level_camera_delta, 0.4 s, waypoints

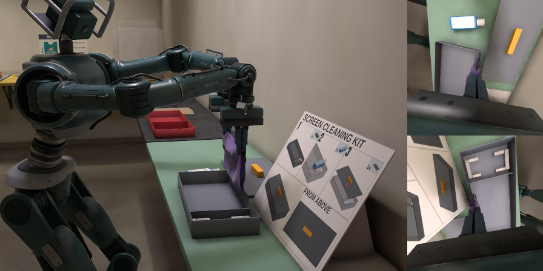R 104 346 1267, 1 100 0, -99 1 -14, 2. L 75 346 1474, 0 100 1, 99 0 14, 2. Base. Camera 532, 0 23 97, 100 0 0

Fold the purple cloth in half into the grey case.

R497553493500500500503 L497553493500500500498
